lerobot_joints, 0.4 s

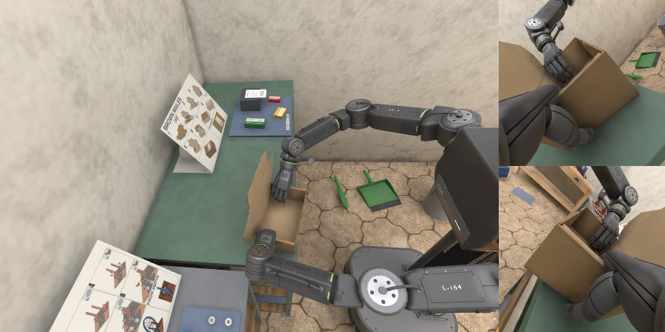R joints 69 43 -78 79 108 -51 -52, 578 -137 25, 7 12 -99, 27 95 13, 36, tips 13 13 104, 17 62 105, 3 60 105, -11 61 102, -23 62 92. L joints 73 11 -74 29 119 -76 -93, 625 58 15, 3 -18 -98, 15 97 -18, 12, tips 14 -26 105, 17 -51 104, 3 -50 105, -11 -48 102, -23 -54 92. Torso joints 663. Base. Camera 577 416 844, 14 -65 -75, -99 -11 -10
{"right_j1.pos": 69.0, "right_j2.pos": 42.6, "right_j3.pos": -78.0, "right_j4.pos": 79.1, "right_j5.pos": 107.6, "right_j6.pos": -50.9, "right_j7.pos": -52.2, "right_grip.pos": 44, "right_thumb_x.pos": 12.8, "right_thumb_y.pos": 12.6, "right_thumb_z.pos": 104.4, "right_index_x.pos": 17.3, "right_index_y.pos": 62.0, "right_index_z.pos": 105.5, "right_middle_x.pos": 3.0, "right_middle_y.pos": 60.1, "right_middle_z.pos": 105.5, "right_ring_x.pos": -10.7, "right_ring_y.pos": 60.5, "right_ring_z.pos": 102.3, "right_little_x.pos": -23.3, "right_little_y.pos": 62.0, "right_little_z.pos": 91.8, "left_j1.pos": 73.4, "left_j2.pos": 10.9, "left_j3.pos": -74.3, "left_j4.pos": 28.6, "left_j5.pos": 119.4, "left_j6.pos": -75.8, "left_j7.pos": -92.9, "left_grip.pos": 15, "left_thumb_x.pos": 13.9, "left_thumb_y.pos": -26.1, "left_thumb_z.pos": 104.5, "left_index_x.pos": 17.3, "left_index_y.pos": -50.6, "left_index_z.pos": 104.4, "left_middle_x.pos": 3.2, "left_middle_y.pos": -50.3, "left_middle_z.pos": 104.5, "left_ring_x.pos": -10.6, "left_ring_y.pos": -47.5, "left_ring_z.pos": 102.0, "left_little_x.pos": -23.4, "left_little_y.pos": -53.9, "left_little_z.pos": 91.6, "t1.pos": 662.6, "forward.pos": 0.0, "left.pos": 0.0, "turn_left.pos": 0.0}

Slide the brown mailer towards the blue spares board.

{"right_j1.pos": 66.2, "right_j2.pos": 43.4, "right_j3.pos": -75.5, "right_j4.pos": 77.8, "right_j5.pos": 111.0, "right_j6.pos": -50.0, "right_j7.pos": -56.6, "right_grip.pos": 27, "right_thumb_x.pos": 12.8, "right_thumb_y.pos": 19.5, "right_thumb_z.pos": 104.2, "right_index_x.pos": 17.3, "right_index_y.pos": 55.1, "right_index_z.pos": 104.5, "right_middle_x.pos": 3.0, "right_middle_y.pos": 54.0, "right_middle_z.pos": 105.5, "right_ring_x.pos": -10.7, "right_ring_y.pos": 55.0, "right_ring_z.pos": 102.3, "right_little_x.pos": -22.8, "right_little_y.pos": 59.9, "right_little_z.pos": 91.8, "left_j1.pos": 73.1, "left_j2.pos": 7.0, "left_j3.pos": -73.9, "left_j4.pos": 20.0, "left_j5.pos": 120.1, "left_j6.pos": -78.4, "left_j7.pos": -96.8, "left_grip.pos": 0, "left_thumb_x.pos": 13.9, "left_thumb_y.pos": -36.6, "left_thumb_z.pos": 101.7, "left_index_x.pos": 17.3, "left_index_y.pos": -48.0, "left_index_z.pos": 103.9, "left_middle_x.pos": 3.2, "left_middle_y.pos": -49.2, "left_middle_z.pos": 104.5, "left_ring_x.pos": -10.5, "left_ring_y.pos": -47.6, "left_ring_z.pos": 101.7, "left_little_x.pos": -23.1, "left_little_y.pos": -53.9, "left_little_z.pos": 91.6, "t1.pos": 661.5, "forward.pos": 0.0, "left.pos": 0.0, "turn_left.pos": 0.0}
